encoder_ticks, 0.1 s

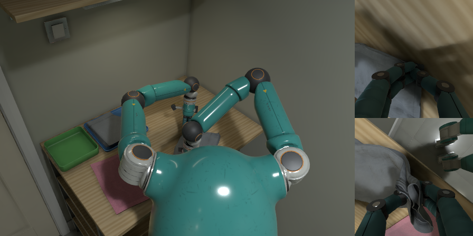R joints 136 23 -91 127 93 -73 -39, 268 54 866, 16 -3 -99, -97 16 -16, 0, tips 0 -10 145, 12 4 147, -12 5 147. L joints 107 37 -78 73 -78 95 50, 514 56 819, -29 4 -96, 95 -14 -29, 0, tips 0 2 145, 12 -6 147, -12 -5 147. Torso joints 395. Base. Camera -494 146 1820, 74 -3 -67, 0 -100 4
3599,2315,1017,3494,3103,1214,1599,0,0,-10,145,12,4,147,-12,5,147,3265,2469,1165,2875,1158,3124,2621,0,0,2,145,12,-6,147,-12,-5,147,395,0,0,2048

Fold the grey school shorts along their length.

3592,2343,1024,3479,3122,1211,1553,0,0,16,131,12,-16,136,-12,-16,136,3262,2469,1163,2874,1156,3122,2621,0,0,-15,136,12,8,141,-12,9,140,394,0,0,2048
